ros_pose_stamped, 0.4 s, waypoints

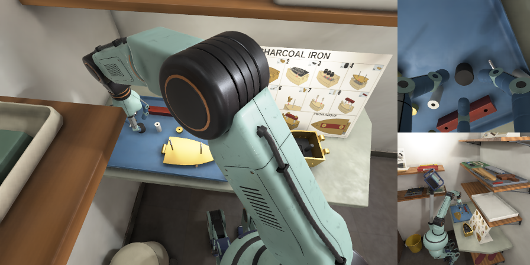R 437 390 66, 0 0 -100, 98 22 0, 46, tips 0 -31 146, 27 15 147, -27 16 147. Base. Head -7 59. Camera 48 202 597, 51 -6 -86, -11 -99 0
pose: {position: {x: 0.4373, y: 0.3904, z: 0.0663}, orientation: {x: 0.624, y: 0.781, z: 0.002, w: 0.000}}
gripper: {position: 0.0462}
thumb: {thumb_x: 0.0000, thumb_y: -0.0311, thumb_z: 0.1463}
index: {index_x: 0.0267, index_y: 0.0154, index_z: 0.1467}
middle: {middle_x: -0.0272, middle_y: 0.0156, middle_z: 0.1466}
base: {forward: 0.0000, left: 0.0000, turn_left: 0.000}
head: {pan: -0.114, tilt: 1.029}

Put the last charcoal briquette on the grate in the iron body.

pose: {position: {x: 0.4399, y: 0.3896, z: 0.0389}, orientation: {x: 0.625, y: 0.781, z: 0.003, w: 0.001}}
gripper: {position: 0.0461}
index: {index_x: 0.0268, index_y: 0.0152, index_z: 0.1461}
middle: {middle_x: -0.0273, middle_y: 0.0156, middle_z: 0.1466}
